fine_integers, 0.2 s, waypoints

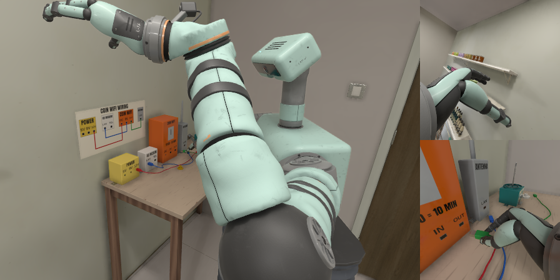R 343 -749 67, 68 -20 -71, -28 -96 0, 3, tips 12 28 105, 13 49 107, 6 38 53. L 472 213 664, 77 -61 -19, -63 -68 -38, 81, tips 13 10 103, 18 -89 104, 3 -89 105. Base. Camera 283 644 641, -5 -94 -33, -100 3 7
34280,-74902,6717,27756,-3999,11541,343,1207,2771,10515,1295,4932,10674,575,3817,5253,47214,21294,66440,19829,-11729,18822,8060,1268,1025,10333,1784,-8897,10429,341,-8946,10526,0,0,0

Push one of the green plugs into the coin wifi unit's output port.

35992,-75968,5931,26885,-6059,11160,0,1498,4807,9813,1703,2800,9843,574,3819,5245,47226,21285,66417,19817,-11733,18829,8060,1267,1025,10334,1784,-8896,10429,341,-8945,10527,18,-5,5
